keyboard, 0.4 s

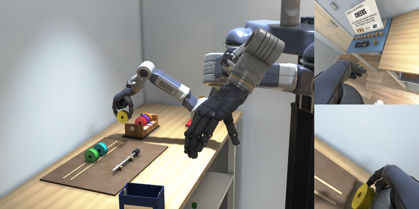R -168 554 1740, 0 100 0, -91 0 42, 32, tips 15 15 124, 15 79 125, 6 44 65, -10 41 58, -22 41 53. L 112 343 842, 0 100 0, 92 0 39, 96, tips 15 12 123, 21 -106 124, 4 -106 125, -13 -107 122, -28 -104 102. Base. Camera 682, -1 28 96, 100 3 0

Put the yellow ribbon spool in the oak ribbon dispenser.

R> d42 f1 w69 x14 middle 0 1 -1 ring 0 2 -2 little 0 1 -1
